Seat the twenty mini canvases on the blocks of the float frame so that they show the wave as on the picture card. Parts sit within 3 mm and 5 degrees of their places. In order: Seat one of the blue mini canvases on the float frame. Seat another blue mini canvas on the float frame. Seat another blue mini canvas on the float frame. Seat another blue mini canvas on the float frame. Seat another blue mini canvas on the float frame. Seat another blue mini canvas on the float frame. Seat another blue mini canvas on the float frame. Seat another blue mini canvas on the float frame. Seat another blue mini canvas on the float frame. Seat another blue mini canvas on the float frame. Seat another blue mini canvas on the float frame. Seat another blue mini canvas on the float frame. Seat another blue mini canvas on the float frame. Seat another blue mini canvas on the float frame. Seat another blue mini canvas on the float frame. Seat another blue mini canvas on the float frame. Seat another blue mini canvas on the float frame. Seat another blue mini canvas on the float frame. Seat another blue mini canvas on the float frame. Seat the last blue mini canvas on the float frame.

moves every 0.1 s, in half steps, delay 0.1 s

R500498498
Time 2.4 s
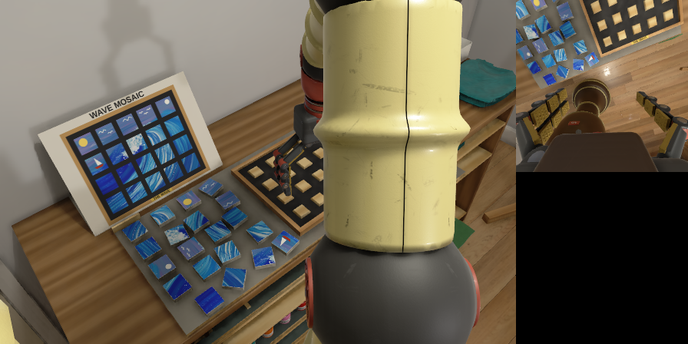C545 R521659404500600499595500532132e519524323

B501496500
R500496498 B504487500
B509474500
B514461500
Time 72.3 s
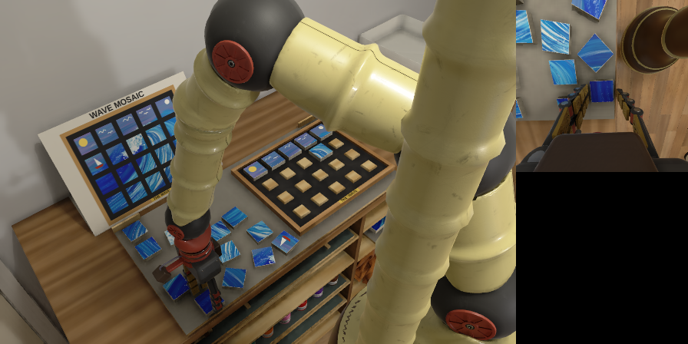C545 R460723378500600500562500422059e497556358

hold
hold
hold
R502496500500500502488
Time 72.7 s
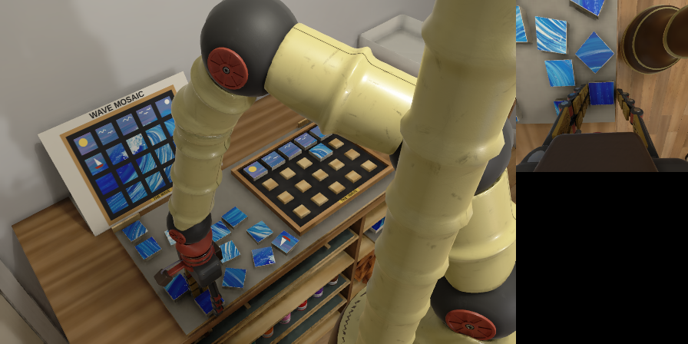C545 R460725377500600500562500422059e496558358

hold
hold
R502498498
hold
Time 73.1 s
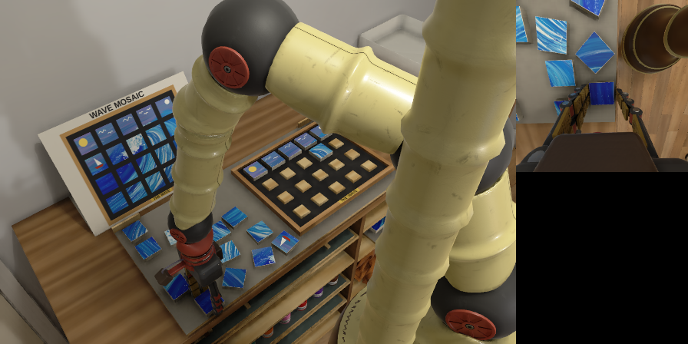C545 R460725378499600500562501422054e496558359

hold
hold
R502496498500500500495
hold
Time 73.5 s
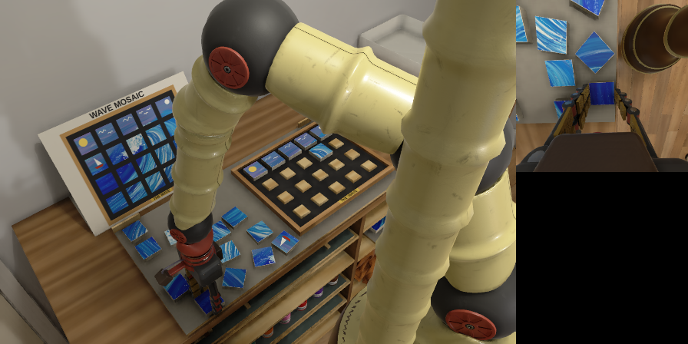C545 R460725378499600500562501422050e496558359

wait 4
R504496500
hold
hold
hold
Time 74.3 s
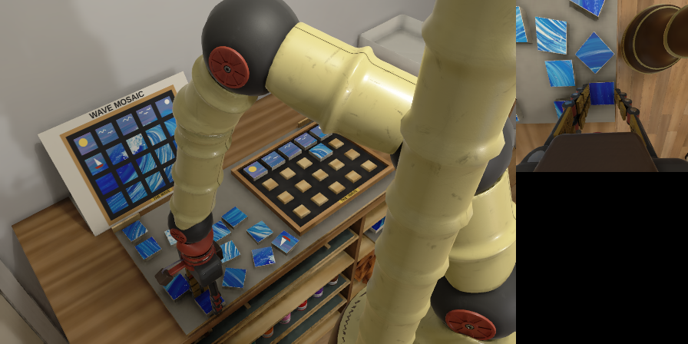C545 R461725378499600500562500422050e496558359

R502478498
R502460500
R504448502500496500500
R509450509500488500500
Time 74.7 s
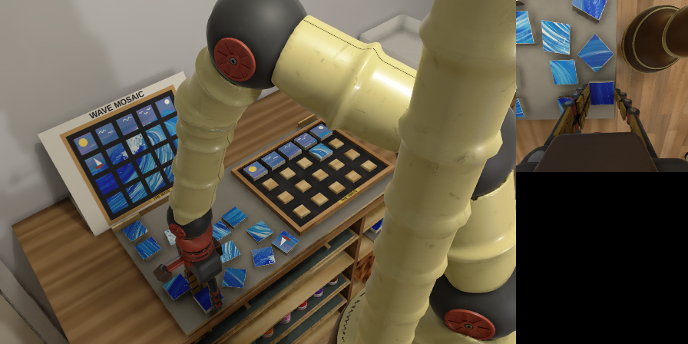C545 R460720378499600500563501422050e498555358

R516456524500472500500
R527462539500454498500
R535472555500436498500
R542480564500424498500
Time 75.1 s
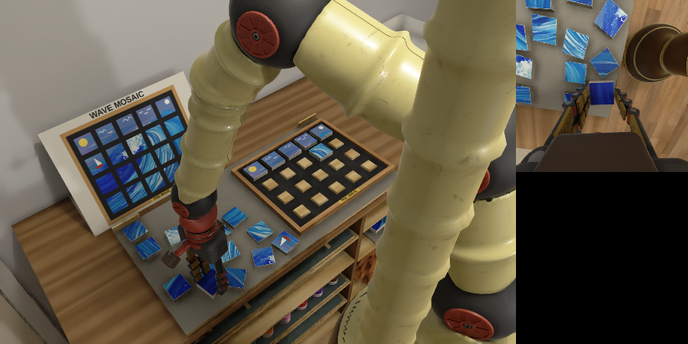C545 R464712383499600500579500439050e504549358

R546488571502418500500
R546492571502416500500
R546496569502414498500
R546496569502414498500
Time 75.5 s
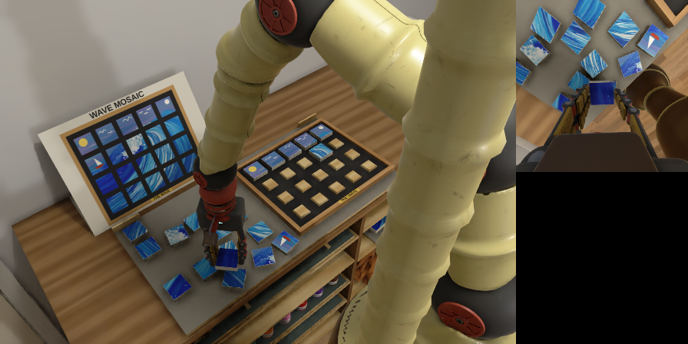C545 R473710398499600499600501492050e511548365

R546498569502414498500
R546498571502416500500
R546498571502416498500
R546496571502416498500
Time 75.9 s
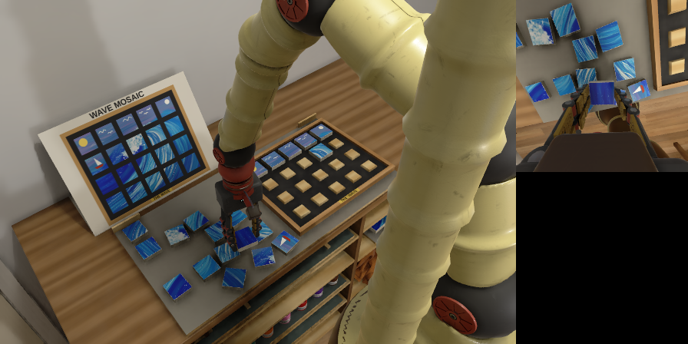C545 R483711414499600499583501556050e517549375

R544496570502416498500
R546496569502416500500
R546496571502414500500
R546496571502414500500
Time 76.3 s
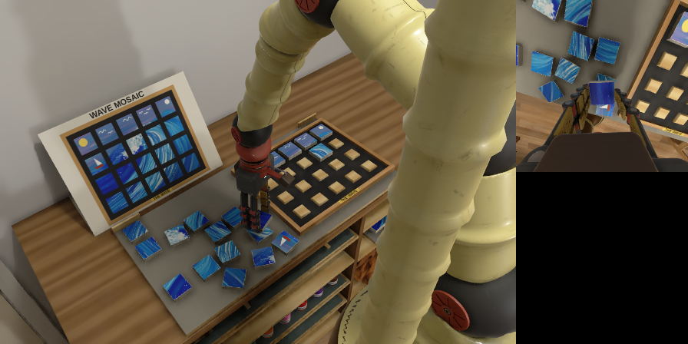C545 R491710426500600499544501590050e521551381

R546496571502416498500
R546498569502416498500
R544500570502416498500
R544506566502418498500
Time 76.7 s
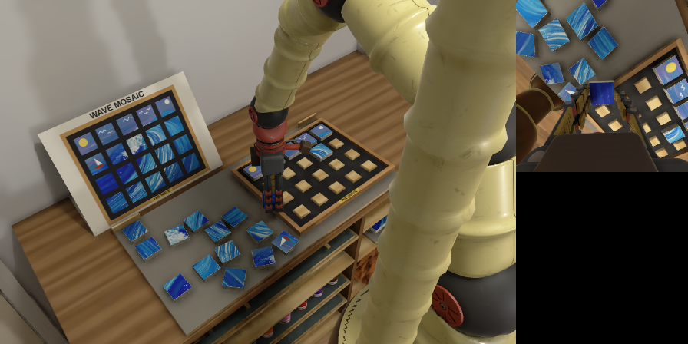C545 R500711440500600499486501599050e527553388

R539510558502428500500
R532514547502442500500
R519512528502464500500
R509508515502482500500
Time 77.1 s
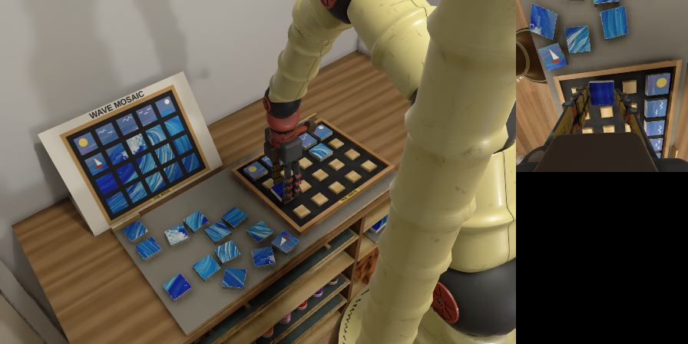C545 R507714452500600499441501581050e531558396

hold
R504500500500498500500
hold
hold
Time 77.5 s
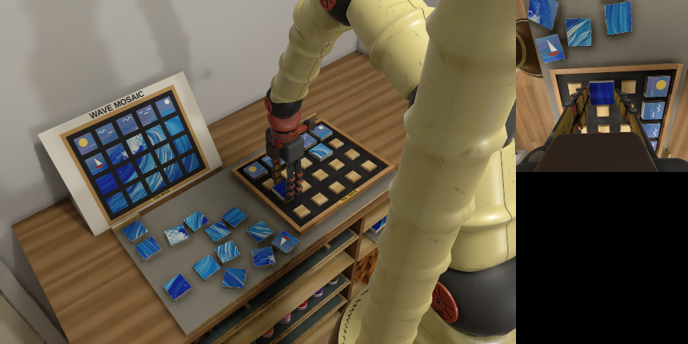C545 R507715453501600500439501579050e531559397

hold
R502504498
R502512500
R502518500
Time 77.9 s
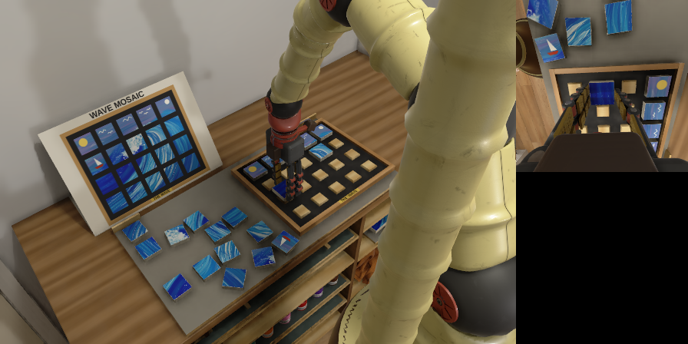C545 R507716453501600499439501579050e531559397

R500520500
R502518498
R502516496
R502508498
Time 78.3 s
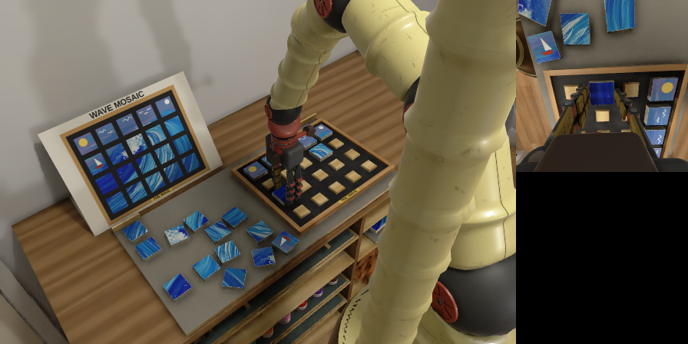C545 R507720453501600499439501579050e530563400

R502506498502500500510
R502502500
R502498500500500500500
hold
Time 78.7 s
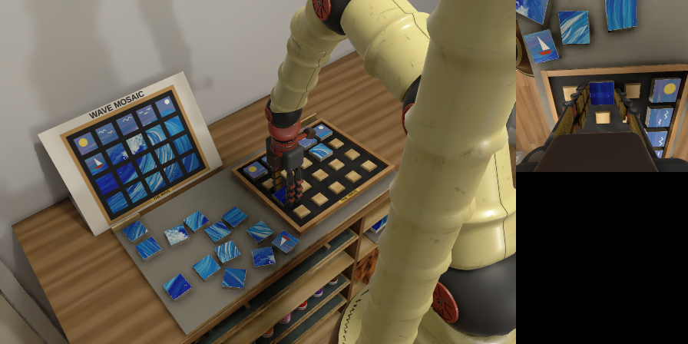C545 R507722453501600500439500579051e530564400

hold
R502498498500500500493
hold
hold
hold
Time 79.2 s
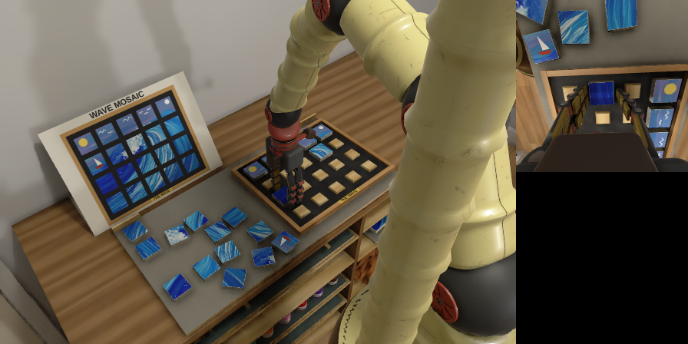C545 R507722453501600499439501579060e530564400

hold
hold
hold
R502478498
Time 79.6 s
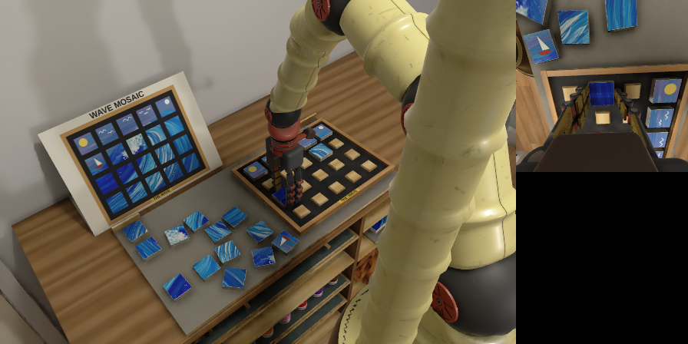C545 R507722453501600500439501579053e530564400

R502462498
R496454498
R487462489500502500506
R458468480500504500500
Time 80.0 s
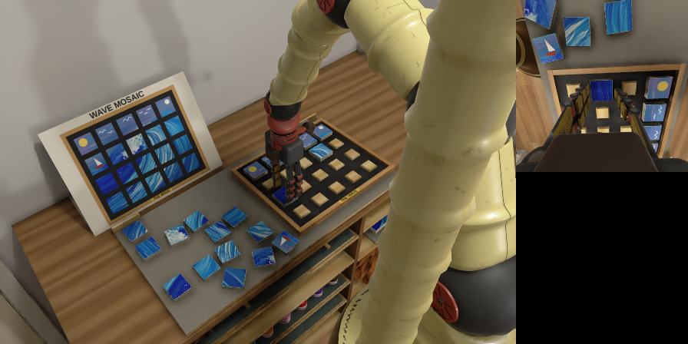C545 R506715452501600500439501579053e530559397

R428472471500506500500
R401478461500506500500
R384484453500508500500
R376490448500510502500
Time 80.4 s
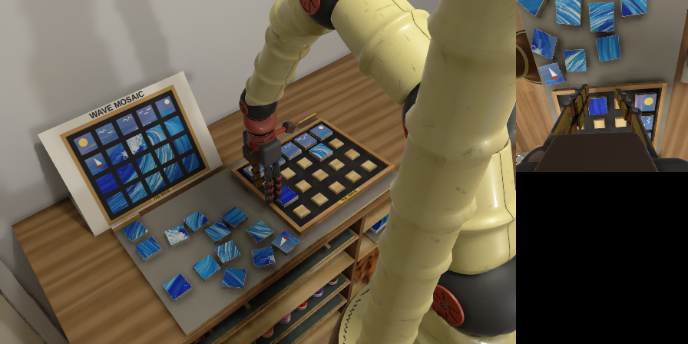C545 R487711446501600500443501582059e521558390

R374496446498510502500
R376498446498510502500
R374498448500510502500
R374502448500510502500
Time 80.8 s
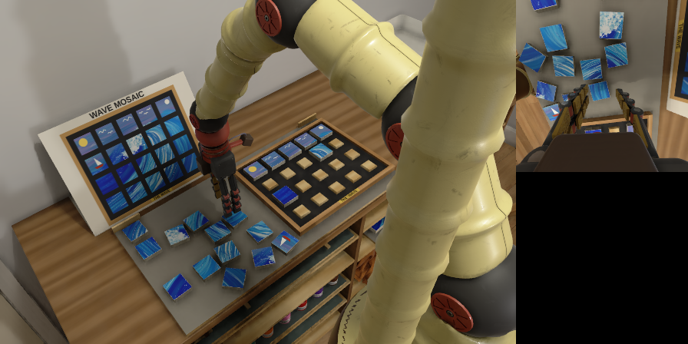C545 R465711437502600500448501586059e510560386

R378510449500510504500
R396520454500508504500
R415526464500506502500
R448522477
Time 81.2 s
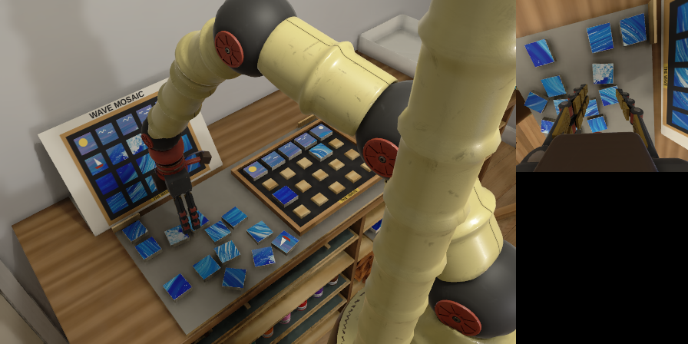C545 R441714427501600500454500589059e497566381

R475518488500502502500
R494506495
hold
hold
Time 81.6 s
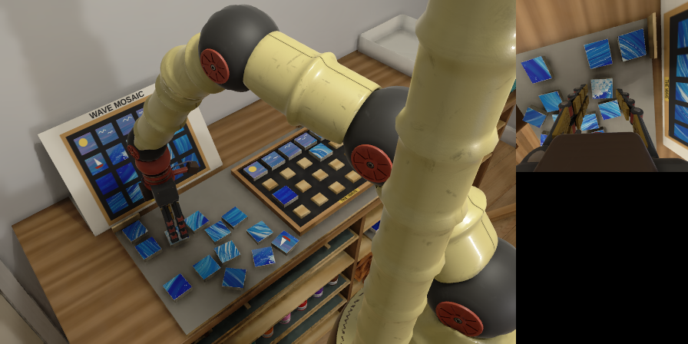C545 R435717425501600500455500589059e492571379

hold
hold
R502508500
R504520500
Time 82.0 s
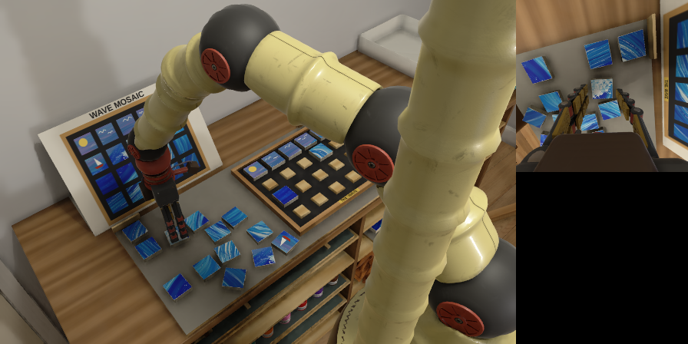C545 R435717425501600500455500589059e492571379

R504528498
R502526500
R502520498
R502514498
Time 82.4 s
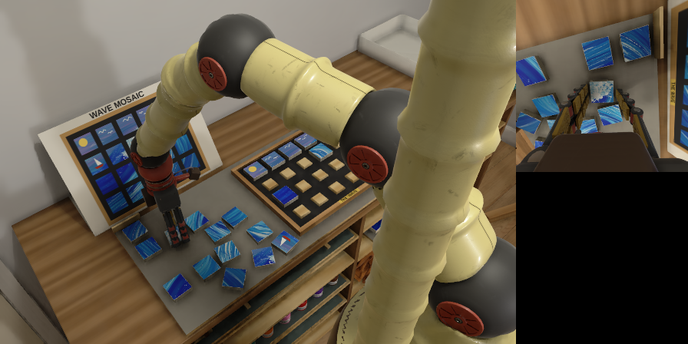C545 R436723425501600500455501589059e490574381

hold
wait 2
R502496498500500500488
hold
hold
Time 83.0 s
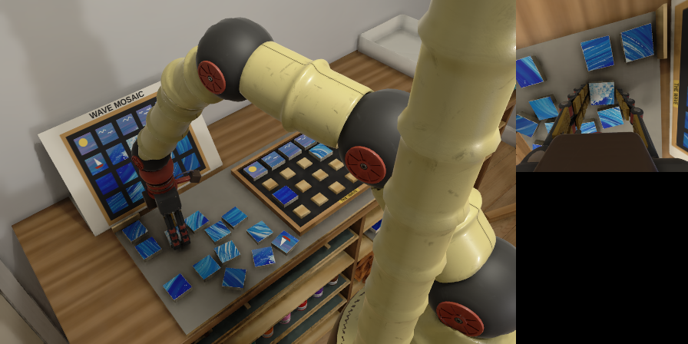C545 R436725425501600500455500589059e490576381

hold
hold
hold
hold
